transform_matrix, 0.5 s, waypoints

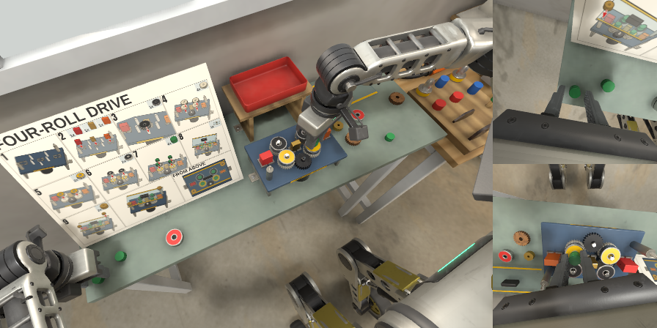R 424 -18 109, 0 0 -100, -21 98 0, 21. L 428 556 25, 1 0 -100, -11 -99 0, 37. Camera 211 267 624, 42 -20 -89, -51 -86 -4
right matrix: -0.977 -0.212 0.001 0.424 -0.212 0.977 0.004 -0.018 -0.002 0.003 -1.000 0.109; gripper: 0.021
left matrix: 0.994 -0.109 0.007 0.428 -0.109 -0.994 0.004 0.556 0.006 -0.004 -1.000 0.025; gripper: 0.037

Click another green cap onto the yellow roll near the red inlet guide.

right matrix: -0.977 -0.212 0.001 0.424 -0.212 0.977 0.005 -0.018 -0.002 0.004 -1.000 0.094; gripper: 0.000
left matrix: 0.994 -0.108 0.009 0.428 -0.108 -0.994 0.004 0.555 0.008 -0.005 -1.000 0.014; gripper: 0.000
